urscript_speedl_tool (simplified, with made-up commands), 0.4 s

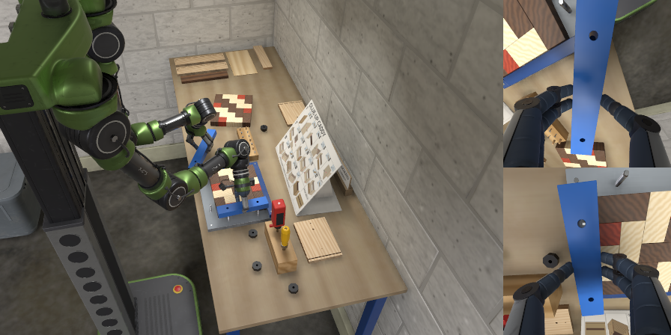R -34 1250 1089, 0 100 0, -26 0 97, 35, tips 0 -26 145, 12 25 146, -12 26 146. L -215 1235 1406, 15 99 7, -94 13 30, 35, tips 0 26 145, 12 -26 146, -12 -26 146. Base. Camera 1345, 0 69 72, 100 0 0

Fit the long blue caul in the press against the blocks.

right: speedl(in_tool([-0.001, -0.002, 0.001, 0.00, -0.01, 0.04]), a=5)
right: rq_move(215)
right: set_thumb([0.000, -0.003, 0.000])
right: set_index([0.000, 0.005, 0.002])
right: set_middle([0.000, 0.000, 0.000])
left: speedl(in_tool([0.124, -0.003, -0.059, -0.13, 0.28, 1.63]), a=5)
left: rq_move(215)
left: set_thumb([0.000, 0.000, 0.000])
left: set_index([0.000, 0.000, 0.000])
left: set_middle([0.000, 0.000, 0.000])
set_base([0.000, 0.000, 0.000])
